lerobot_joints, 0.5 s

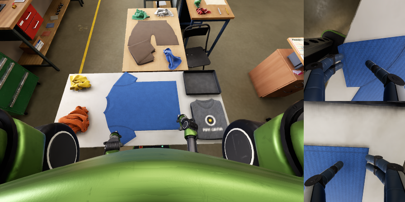R joints 10 -29 97 23 -32 146, 301 -237 44, 0 1 -100, -99 -14 0, 52, tips 0 -35 146, 12 34 146, -12 34 146. L joints 13 -44 102 -14 -19 -162, 183 253 45, 0 0 -100, 94 34 0, 52, tips 0 35 145, 12 -34 147, -12 -34 147. Torso joints 833. Base. Head -1 66. Camera 88 -2 1016, 40 -1 -91, -2 -100 0
{"right_j1.pos": 10.4, "right_j2.pos": -29.0, "right_j3.pos": 97.2, "right_j4.pos": 23.3, "right_j5.pos": -31.7, "right_j6.pos": 145.9, "right_grip.pos": 41, "right_thumb_x.pos": 0.0, "right_thumb_y.pos": -35.2, "right_thumb_z.pos": 145.5, "right_index_x.pos": 11.5, "right_index_y.pos": 34.1, "right_index_z.pos": 146.2, "right_middle_x.pos": -11.5, "right_middle_y.pos": 34.1, "right_middle_z.pos": 146.2, "left_j1.pos": 12.7, "left_j2.pos": -44.0, "left_j3.pos": 102.5, "left_j4.pos": -13.6, "left_j5.pos": -19.4, "left_j6.pos": -161.6, "left_grip.pos": 41, "left_thumb_x.pos": 0.0, "left_thumb_y.pos": 35.3, "left_thumb_z.pos": 145.0, "left_index_x.pos": 11.5, "left_index_y.pos": -33.7, "left_index_z.pos": 146.5, "left_middle_x.pos": -11.5, "left_middle_y.pos": -33.7, "left_middle_z.pos": 146.5, "t1.pos": 833.3, "forward.pos": 0.0, "left.pos": 0.0, "turn_left.pos": 0.0, "pan.pos": -1.3, "tilt.pos": 66.2}

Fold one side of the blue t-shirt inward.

{"right_j1.pos": 9.7, "right_j2.pos": -26.4, "right_j3.pos": 91.6, "right_j4.pos": 24.2, "right_j5.pos": -29.1, "right_j6.pos": 145.1, "right_grip.pos": 42, "right_thumb_x.pos": 0.0, "right_thumb_y.pos": -35.1, "right_thumb_z.pos": 145.4, "right_index_x.pos": 11.5, "right_index_y.pos": 34.5, "right_index_z.pos": 146.2, "right_middle_x.pos": -11.5, "right_middle_y.pos": 34.5, "right_middle_z.pos": 146.2, "left_j1.pos": 14.2, "left_j2.pos": -41.7, "left_j3.pos": 97.6, "left_j4.pos": -9.9, "left_j5.pos": -15.9, "left_j6.pos": -167.6, "left_grip.pos": 41, "left_thumb_x.pos": 0.0, "left_thumb_y.pos": 35.5, "left_thumb_z.pos": 145.0, "left_index_x.pos": 11.5, "left_index_y.pos": -34.1, "left_index_z.pos": 146.6, "left_middle_x.pos": -11.5, "left_middle_y.pos": -34.1, "left_middle_z.pos": 146.6, "t1.pos": 833.3, "forward.pos": 0.0, "left.pos": -0.1, "turn_left.pos": 0.0, "pan.pos": -1.3, "tilt.pos": 66.2}
